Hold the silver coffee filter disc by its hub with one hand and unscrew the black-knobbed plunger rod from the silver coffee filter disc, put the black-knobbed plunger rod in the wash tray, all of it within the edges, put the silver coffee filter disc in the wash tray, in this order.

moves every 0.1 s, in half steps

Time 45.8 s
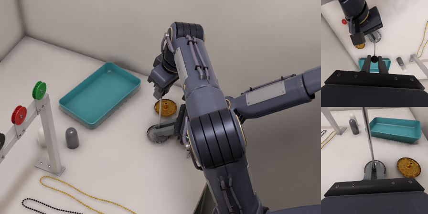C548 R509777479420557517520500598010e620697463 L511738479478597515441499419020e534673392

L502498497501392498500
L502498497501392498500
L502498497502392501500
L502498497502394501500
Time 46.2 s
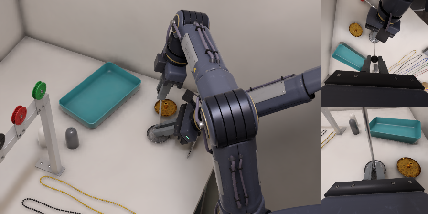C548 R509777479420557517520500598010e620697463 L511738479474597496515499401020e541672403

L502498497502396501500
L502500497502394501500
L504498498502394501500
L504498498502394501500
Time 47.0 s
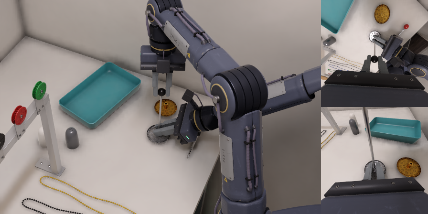C548 R509777479420557517521500598010e620697462 L512738478503597474599500511020e548676424

L503494500499438502500
L501494498502466501500
L501494498502486501500
hold
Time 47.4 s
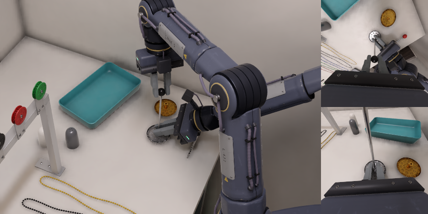C548 R509777479420557517520500598010e620697462 L512738478509597476595499532020e548677426

hold
L503498500500500500500
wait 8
L501498498500500500510
hold
hold
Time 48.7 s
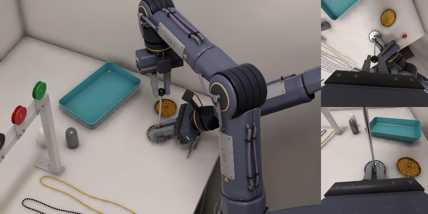C548 R509777479420557517521500598010e620697462 L512738478509597476595499532024e548677426

hold
hold
hold
L504498498499512502500
L501496498499534502500
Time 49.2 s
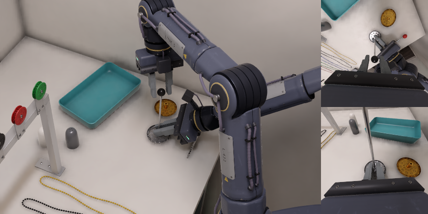C548 R509777479420557517521500598010e620697462 L512738478508597475596500530030e548677426

L501496498502564501500
L500496497502588501500
L501498498500604500500
L500498500500612500500
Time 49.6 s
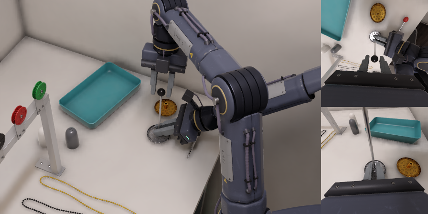C548 R509777479420557517520500598010e620697462 L511738478493597475596500472030e548675421

L500498500500612500500
L501498498500610500500
L503498500500610500500
L502498501500610500500
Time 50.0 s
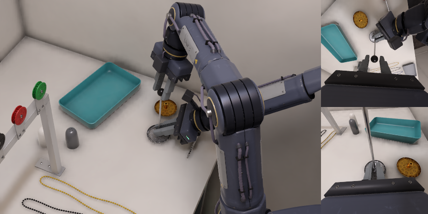C548 R509777479420557517520500598010e620697462 L511738478477597488546500411030e544672410

L502498501500612500500
L502498501500612500500
L503498500500608500500
L503500500500610500500
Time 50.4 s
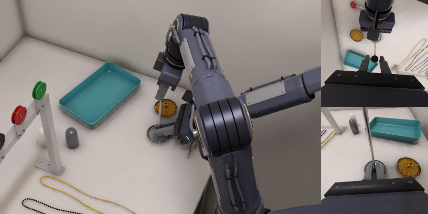C548 R509777479420557517520500598010e620697462 L511738479476597508468500405030e537672397

L503498500500612500500
L503498500500610500500
L503498500500612500500
L504498501500612500500
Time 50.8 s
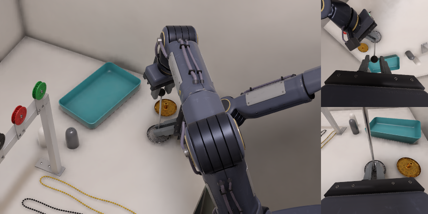C548 R509777479420557517520500598010e620697462 L511738479489597523410500457030e533673389

L506498499500612500500
L504498498502612501500
L504500498502610501500
L504500498500612500500
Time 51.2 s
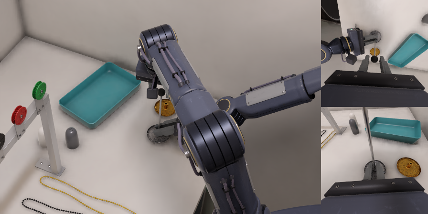C548 R509777479420557517521500598010e620697462 L512738479509597524407500536030e533673392

L504498498500612500500
L504498498500614500500
L504500498502612501500e503506564
L502500497502610501500
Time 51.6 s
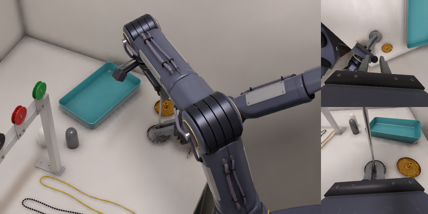C548 R509777479420557517521500598010e620697462 L512738479524597510462500592030e534674404

L502498497500598500500
L501498496500576500500
L502500497500552500500
hold
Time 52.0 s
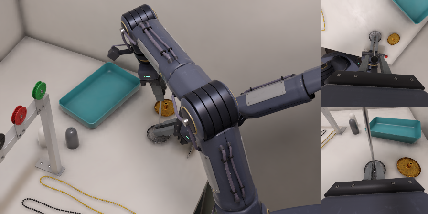C548 R509777479420557517521500598010e620697462 L512738479526597495518500598030e533676412

hold
hold
L503498500500500500470
hold
hold
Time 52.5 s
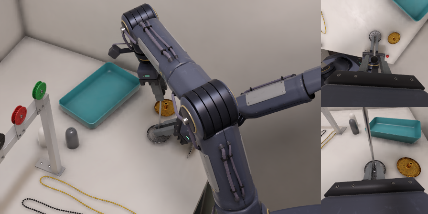C548 R509777479420557517521500598010e620697462 L512738479526596495520500598030e533676412

hold
hold
hold
L501498498502488501500
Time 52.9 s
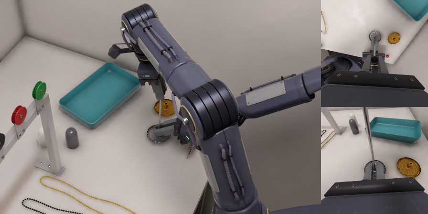C548 R509777479420557517521500598010e620697462 L512738479526596495519500598020e533676412

L501498498502466501500
L503498500500438500500
L503498500500412500500
L503498500500396500500
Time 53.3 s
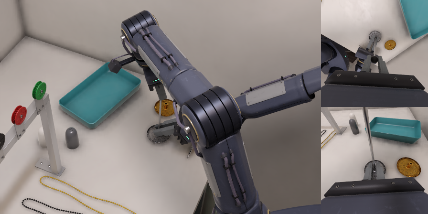C548 R509777479420557517520500598010e620697462 L512738479524597509469499595020e533674406

L502498501500392500500
L500498500498390499500
L500498500498388499500
L501498498498390499500
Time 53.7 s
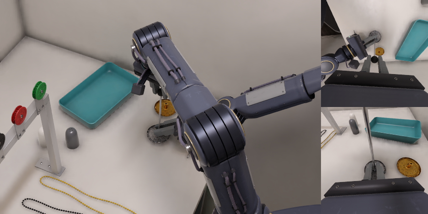C548 R509777479420557517520500598010e620697462 L512738479511597523410499544020e534673394

L501498498498388499500
L501498498501390498500
L501498498501388498500
L501498498501390498500
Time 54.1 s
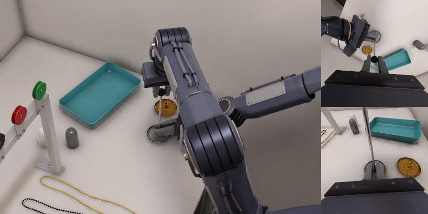C548 R509777479420557517520500598010e620697463 L511738479490597524406499466020e533673389

L501498498500386497500
L501498498501390498500
L502498497501390498500
L502498497503390500500e531494550
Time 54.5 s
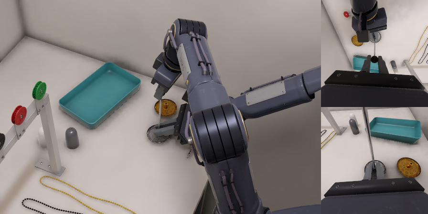C548 R509777479420557517520500598010e620697463 L511738479476597510460499409020e536672395

L502498497503390500500
L502498497502390501500
L502498497500386500500
L502498497502388501500
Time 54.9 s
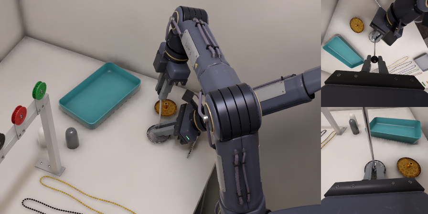C548 R509777479420557517520500598010e620697462 L511738479476597489538499408020e543672407

L502498497502390501500
L502498497502390501500
L504496498502390501500
L504496498502392501500
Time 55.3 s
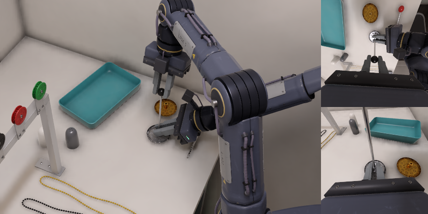C548 R509777479420557517521500598010e620697462 L511738478491597476593499463020e547674419

L504494498500390503500
L504494498500400503500
L503496500499422502500
L501498498500450500500
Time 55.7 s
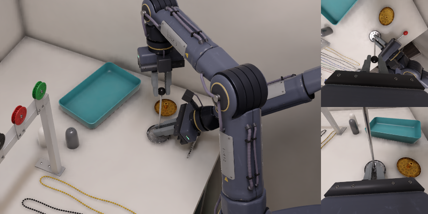C548 R509777479420557517521500598010e620697462 L512737478507597475596500527020e548677426

L501498498500478500500
hold
hold
L504488498
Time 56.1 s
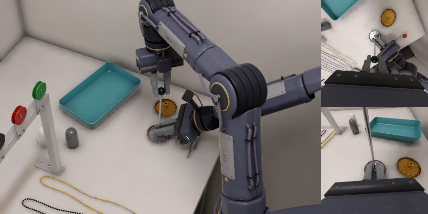C548 R509777479420557517520500598010e620697462 L512737478509597475595499532020e548677426

L504474498
L501454498
L496440502503500500500
L474446515514508495500
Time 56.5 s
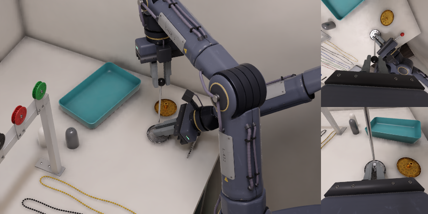C548 R509777479420557517520500598010e620697462 L511727479509597477595499531020e548677426

L450462531523516489500
L429494542532520486500
L422524549537524487500
L418538551541532488500
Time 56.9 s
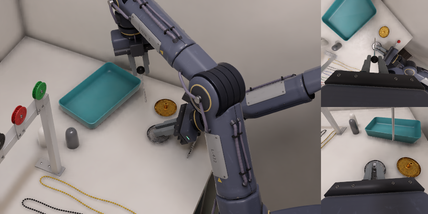C548 R509777479420557517521500598010e620697462 L496728488516599497598484513020e538681430

L417540553544538490500
L417540553546540494500
L419538553547540497500
L419538553547540500500
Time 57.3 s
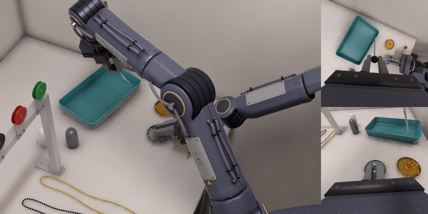C548 R510777479420557517521500598010e620697462 L478736499524594523596481479020e524689434

L419538550548538503500
L423534548544532505500
L434530543539526504500
L448524534531522505500
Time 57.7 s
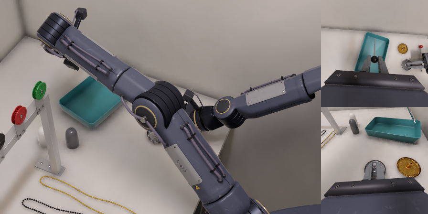C548 R509777479420557517521500598010e620697462 L462744509529585544588494454020e509703436

L462516524525518506500
L482506511515510503500
L495500504
L503498500
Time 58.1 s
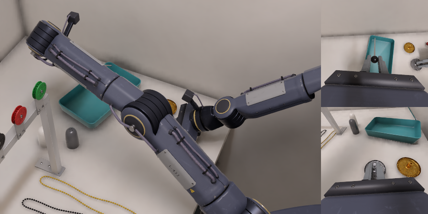C548 R509777479420557517521500598010e620697462 L458745511530582549585500448020e503711437

hold
hold
R501502498500500500514 L501510498502500501504
L502522497
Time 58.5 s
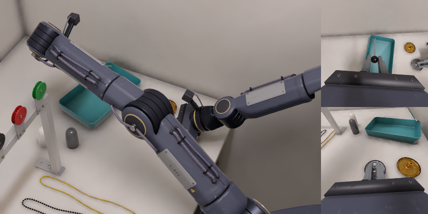C548 R509777479420557517521500598011e620697462 L458747511530582549585500448020e504710437

L504532498
R503498500 L504538498
R512484497 L502534497
R525470493 L502522497499500502500
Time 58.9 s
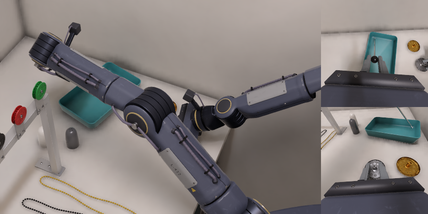C548 R511775479420557517520500598024e620696462 L458754511530582549585500448020e505708436

R544456490 L500514493496500502500
R561452488 L497514490492500504500
R577452482500500497500 L493522485487500508500
R593456479 L493532480485500511500
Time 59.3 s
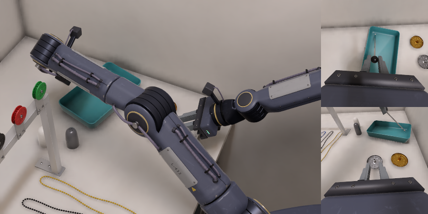C548 R524766476420558517521500598024e632687458 L457759509527586543585500448020e505709437

R599460476499500494500 L489542475481500513500
R600464479 L487548473477500515500
R597462477498500496500 L488556476474500515500
R601464477499500494500 L491556481474500515500
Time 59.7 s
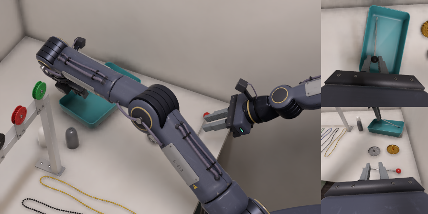C548 R545758472422560517521500598024e650677448 L454770504518594528585499448020e507710441

R599464476499500494500 L493550485477500515500
R598464478498500496500 L495542489481500513500
R595466478498500496500 L499530494487500511500
R590468479499500494500 L501520496491500508500
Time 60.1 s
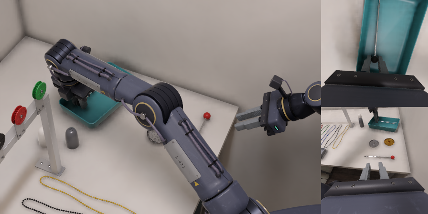C548 R565751467424563516521500598024e667671431 L453778503510598516585500448020e509713445

R570476482
R551482488
R526490495 L501498498
hold
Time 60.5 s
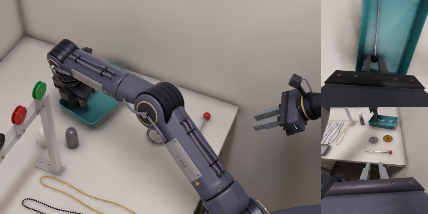C548 R573748465425564516521500598024e677671423 L453779502509598515585500448020e510713446

hold
hold
hold
L501498498500500500511
hold
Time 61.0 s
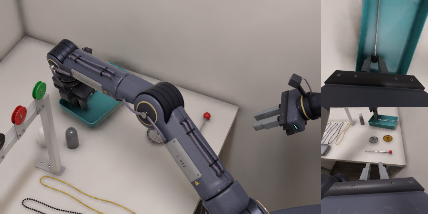C548 R573748466425564516521500598024e677671423 L453779502509598515585500448020e510713446

hold
hold
hold
Le509508514
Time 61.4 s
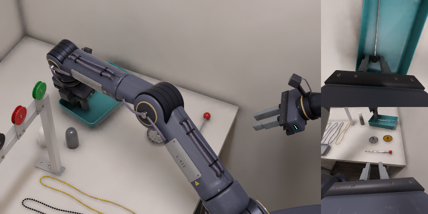C548 R573748466425564516521500598024e677671423 L453779502509598515585500448031e510713446

Le515510521
L504498501500500500500e515514523
Le513512519
Le513514519
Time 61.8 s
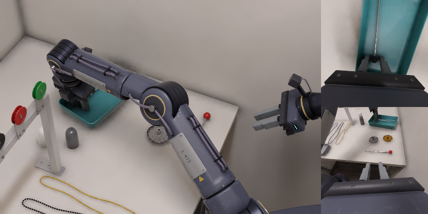C548 R573748466425564516521500598024e677671423 L453779502509598515585500448031e513715450

Le511514518
L501486498
L501466498
L502440494
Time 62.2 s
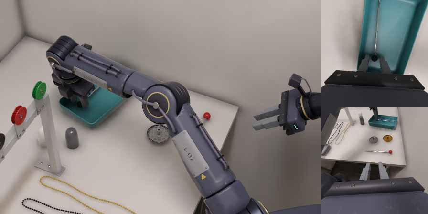C548 R573748466425564516521500598024e677671423 L453775502509598515585500448031e514716452

L506420492500498500500
L522424487504490501500
L543446479510482500500
L560462472514476501500
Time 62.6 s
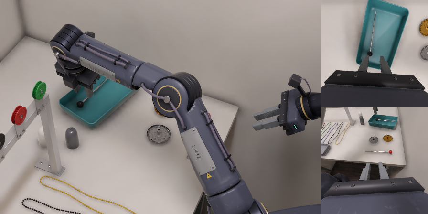C548 R573748466425564516521500598024e677671423 L459762499507598521590503456031e520705448

L570476465517472500500
L577488462517468500500e590410452
L583496461518466499500e587420442
L584496460518466499500
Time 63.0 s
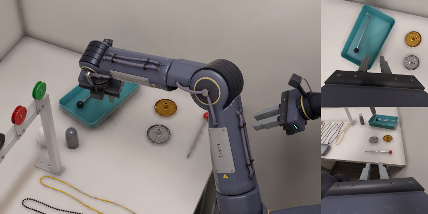C548 R573748466425564516521500598024e677671423 L475759492501594535597507479031e539685438

L584496457518466499500
R504498498500500500500 L582496459518466499500
L581496460517468497500
L583496461517468497500e572468422
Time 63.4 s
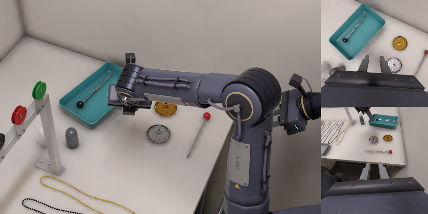C548 R574748466425564516521500598024e677671423 L492759484492588547600507504031e553673419

L583496461517468500500
L582494463517468500500
L581494460520466500500
L577500462520466500500
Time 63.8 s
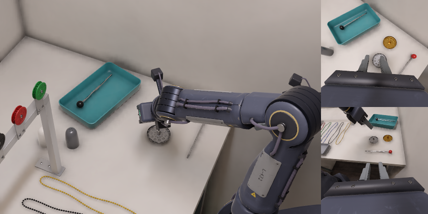C548 R574748466425564516521500598024e677671423 L508758476479581555595505530031e572670405

L559518474518468499500
L534540490516472499500
R498500499 L514550498513478499500
L500546503507484500500
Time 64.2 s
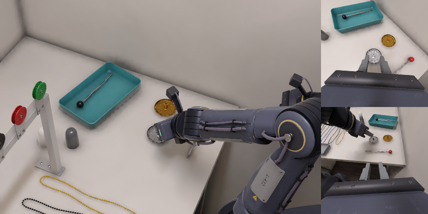C548 R574748466425564516521500598024e677671423 L515766474468575558588501547031e575670398

L498528503504492501500
hold
hold
L501498498
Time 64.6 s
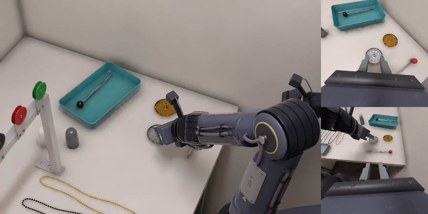C548 R574748466425564516521500598024e677671423 L514769474467574558587500549031e565669395

L500500500
L495512506
L490524517
L487528521498500499500
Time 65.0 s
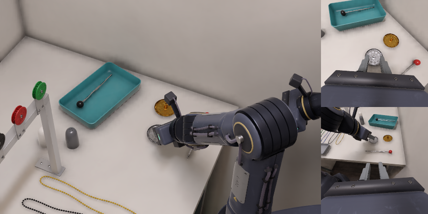C548 R574748466425564516521500598024e677671423 L513772477467574558587500549031e555669395

L489526522e432510522
L491522518500500500500e448510524
L492516514e463508520
L497508510e479504515
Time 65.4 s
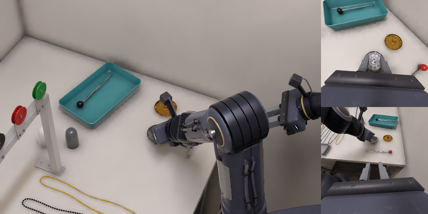C548 R574748466425564516521500598024e677671423 L511777480467575558587500549031e544671400

Le491502506
hold
hold
L500500497
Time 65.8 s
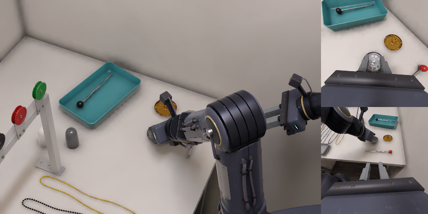C548 R574748466425564516521500598024e677671423 L511777481467575558587500549031e543671401

L500500497502500501468
hold
hold
hold
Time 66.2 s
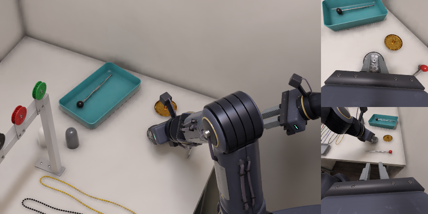C548 R574748466425564516521500598024e677671423 L511777481467574558587500549013e542671401

hold
hold
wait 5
L501488498e523496499
L501474498498500499500e554490497
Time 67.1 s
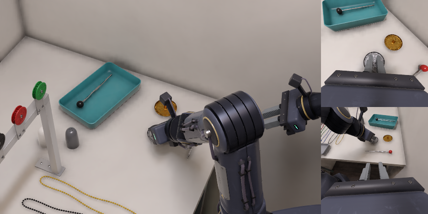C548 R574748466425564516521500598024e677671423 L511776481467574558587500549010e543671401

L500458503e601488512
L493446510e640496533
L487438518502498501500e635508539
L467450538e577516557
